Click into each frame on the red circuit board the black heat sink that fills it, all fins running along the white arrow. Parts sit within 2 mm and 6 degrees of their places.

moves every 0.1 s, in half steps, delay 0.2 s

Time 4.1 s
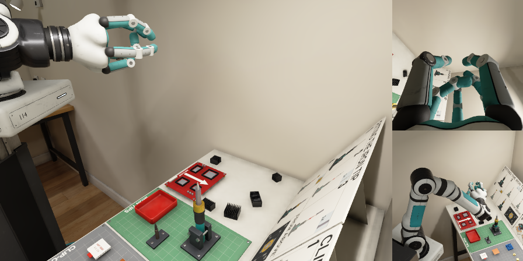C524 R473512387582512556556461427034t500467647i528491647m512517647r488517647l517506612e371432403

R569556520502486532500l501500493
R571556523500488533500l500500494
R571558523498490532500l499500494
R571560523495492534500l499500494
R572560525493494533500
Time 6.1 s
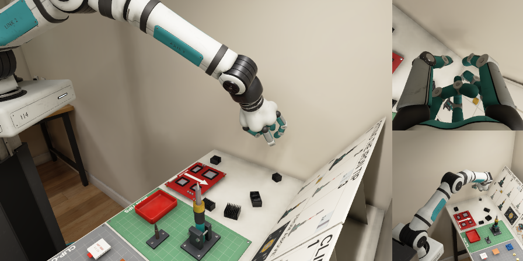C524 R551583412545582536558504418034t500467647i528491647m512517647r488517647l520507593e433481405

R523588506494518500500
R512576503496514501500
R502560501498508499500
R496538499498504499500
R496516499
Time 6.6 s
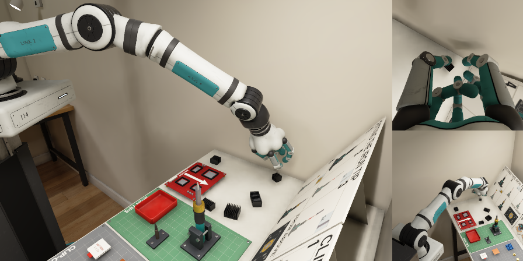C524 R559604415547585525546501411034t500467647i528491647m512517647r488517647l520507593e441501410

hold
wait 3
R497496497
hold
R497496497
hold
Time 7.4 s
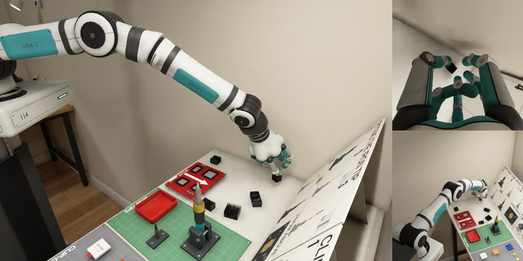C524 R559609415547585523544500410034t500467647i528491647m512517647r488517647l520507593e441505410

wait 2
R502510494
R504522491
R504534491
R502536494502502499500
R499532498
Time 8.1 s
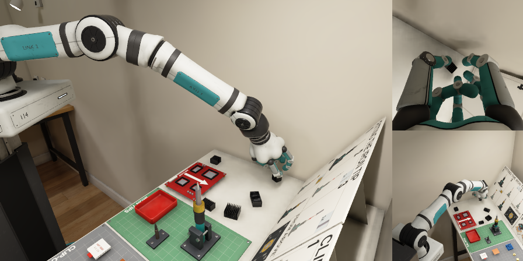C524 R560612414547585523544500410034t500467647i528491647m512517647r488517647l520507593e442508409

R496522499
R496512499
hold
R498498499
Rr498500501
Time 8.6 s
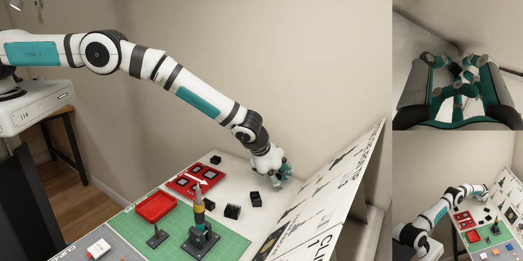C524 R560619413548585524543501410033t500467647i528491647m512517647r489516646l520507593e442516409

Rr497500502
hold
Rt500510500m495493500r504493500
hold
Rr504493500
Rr504493499
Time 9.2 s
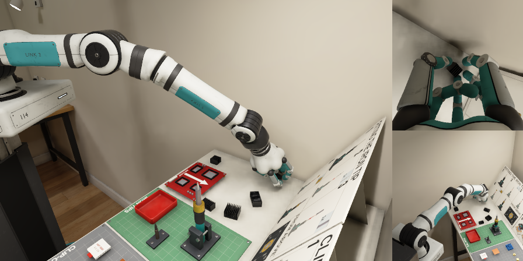C524 R561619413548585523543500410026t500472647i528491647m510514647r490513647l520507593e442516409

Rt500505499r505493499
Rt500508498m498497499r505493497
Rt500511496r504494496
Rt500512494m499499500r500498498
Rt500514492m499499499r497501499
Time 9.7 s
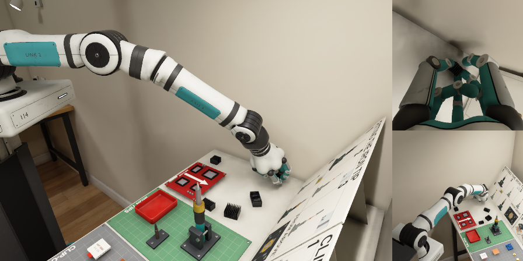C524 R561620414548585524543501410017t500476648i528491647m508510647r494510649l520507593e442516409

Rt500514491m498498498r495502500
hold
hold
hold
R492476498500502500500
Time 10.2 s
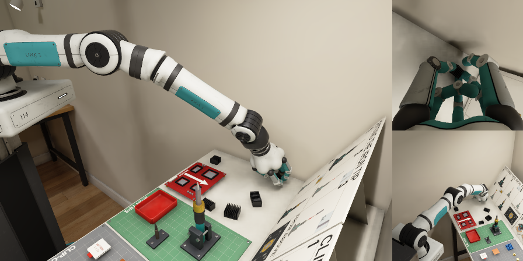C524 R561619414548584524543500410019t500482644i528491647m507515648r492515649l520507593e442516409

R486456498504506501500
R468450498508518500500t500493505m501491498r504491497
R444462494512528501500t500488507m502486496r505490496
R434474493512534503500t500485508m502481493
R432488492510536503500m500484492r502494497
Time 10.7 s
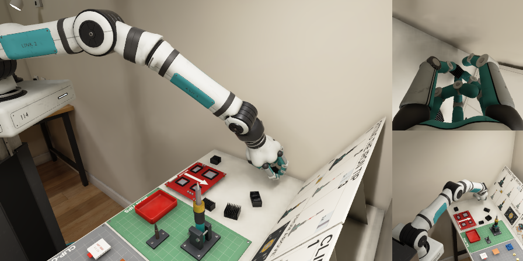C524 R558613413549584523537503407020t500481644i528491647m507516648r490515649l520507593e441504409

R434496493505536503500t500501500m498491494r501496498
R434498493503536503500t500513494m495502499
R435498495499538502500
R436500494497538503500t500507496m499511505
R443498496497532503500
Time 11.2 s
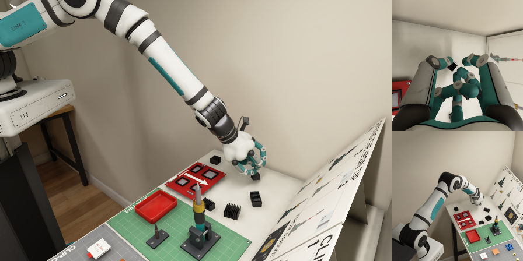C524 R539609411554583510501511401011t500474649i528491647m507500642r494505645l520507593e436483411

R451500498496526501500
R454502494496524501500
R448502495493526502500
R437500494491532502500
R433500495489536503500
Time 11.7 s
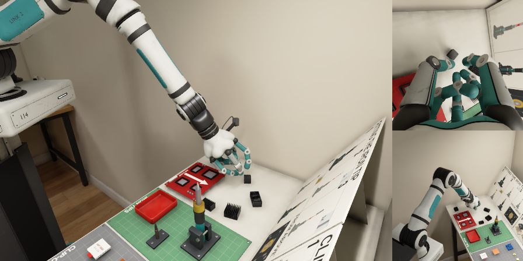C524 R526609410553584492473508404013t500478647i528491647m508510647r494505645l520507593e432475416

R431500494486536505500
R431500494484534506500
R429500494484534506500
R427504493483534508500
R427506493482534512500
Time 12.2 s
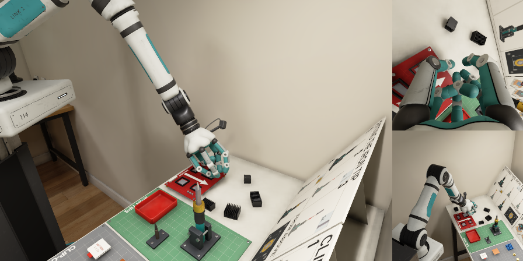C524 R510609408545584469447497415012t500477647i528491647m508510647r494505645l520507593e429469424

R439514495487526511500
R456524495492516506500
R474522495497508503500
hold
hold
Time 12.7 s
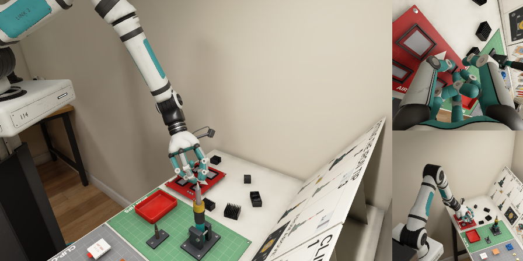C524 R492613406528581449428482433012t500477647i528491647m508510647r494505645l520507593e429471431

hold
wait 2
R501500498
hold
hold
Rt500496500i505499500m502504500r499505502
